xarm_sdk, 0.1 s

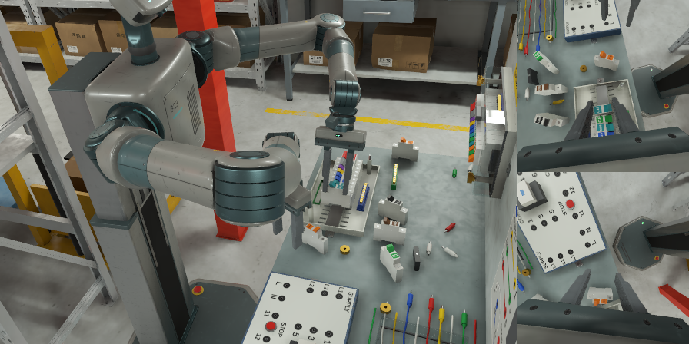R 404 -145 113, -1 0 -100, -82 58 1, 58. L 495 69 95, -5 -40 -91, -100 10 1, 44. Base. Camera 624 -989 977, -25 76 -61, 97 24 -9
right.set_servo_cartesian([404.0, -145.5, 112.6, 179.5, -0.2, -125.4])
right.set_gripper_position(385)
left.set_servo_cartesian([494.5, 69.1, 94.5, 179.5, -24.0, -95.4])
left.set_gripper_position(292)
base.move(0.0, 0.0, 0.0)

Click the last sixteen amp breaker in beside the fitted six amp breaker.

right.set_servo_cartesian([403.9, -145.6, 112.6, 179.5, -0.1, -125.4])
left.set_servo_cartesian([494.3, 68.8, 93.7, 179.9, -24.0, -95.5])
left.set_gripper_position(206)
base.move(0.0, 0.1, 0.0)
